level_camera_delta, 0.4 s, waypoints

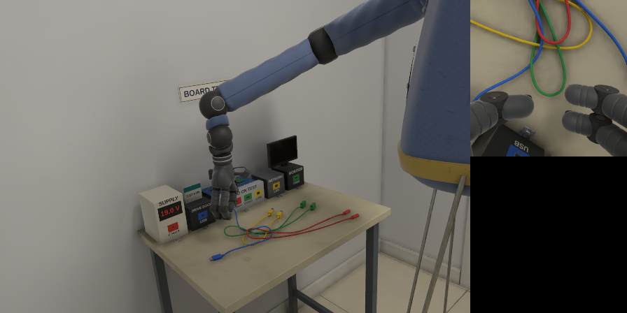R -72 508 1042, 0 100 1, -32 1 -95, 29, tips 0 -26 158, 15 25 160, -15 25 160. Base. Camera 585, -3 29 96, 100 10 0

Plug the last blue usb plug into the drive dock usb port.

R481513415499446499501t500500500i500500500m500500500 B500500500
